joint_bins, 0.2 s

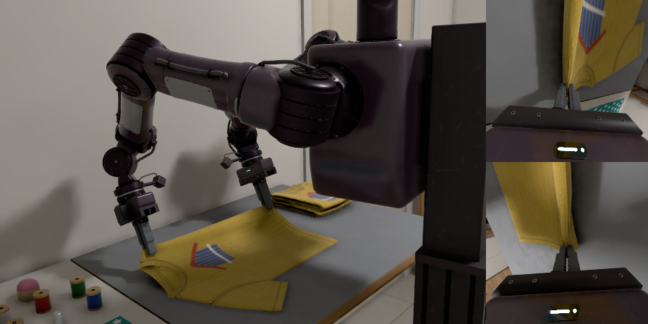R joints 107 25 -133 87 -66 40 -118, 443 -175 59, -42 5 -91, 90 -10 -42, 3. L joints 106 15 -142 71 -70 47 40, 489 210 59, -42 5 -91, -90 10 42, 4. Torso joints 680. Base. Camera -303 828 494, 62 -75 -24, -78 -63 -5

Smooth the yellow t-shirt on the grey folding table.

120 122 128 113 126 129 120 1 117 121 129 108 122 130 117 1 129 128 128 128
